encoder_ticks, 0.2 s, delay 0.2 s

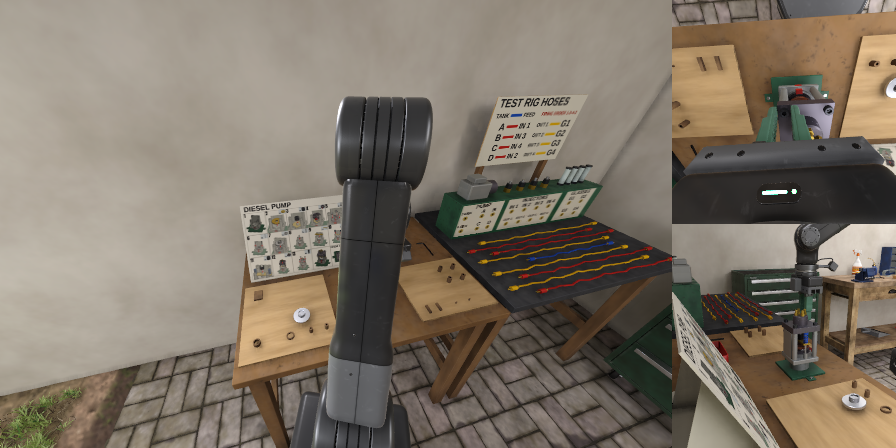R joints 2 26 98 0 56 155, 472 -80 161, 0 0 -100, -40 92 0, 19. Torso joints 458. Base. Camera -81 11 700, 83 11 -55, 13 -99 0
2072,2343,3163,2047,2685,3807,19,458,0,0,2048

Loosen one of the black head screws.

2070,2343,3164,2047,2685,3808,0,458,0,0,2048
